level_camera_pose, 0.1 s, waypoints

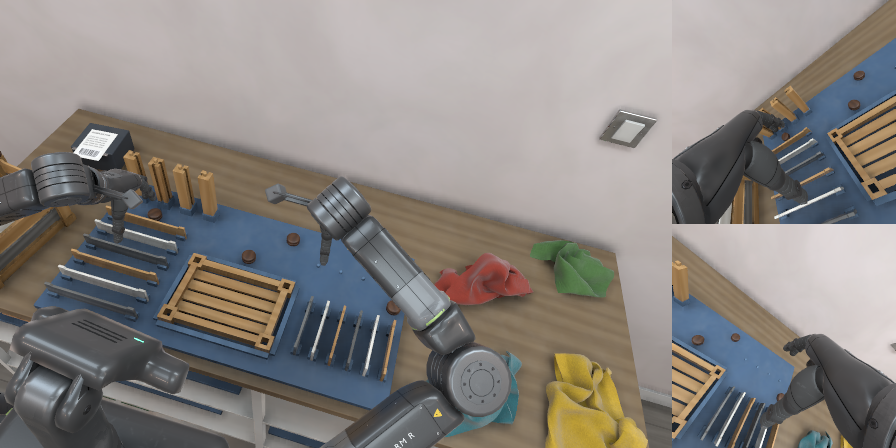R 72 685 537, 0 100 0, 24 0 97, 96, tips 15 -12 123, 23 106 124, 6 106 125, -10 40 74, -22 38 71. L -324 746 598, 0 100 0, -24 0 -97, 96, tips 15 12 123, 23 -106 124, 6 -106 125, -10 -40 66, -22 -39 60. Base. Camera 1003, 9 77 63, 99 -11 0
R518671384500600500524500597096t500500500i500500500m500500500r500500500l500500500 L419686400500600500476500403096t500500500i500500500m500500500r500500500l500500500 B500500500

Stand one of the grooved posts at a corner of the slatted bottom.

Rt500502501i501495501m500498500r500500492l501502488 Lt500498501i501505501m500502500
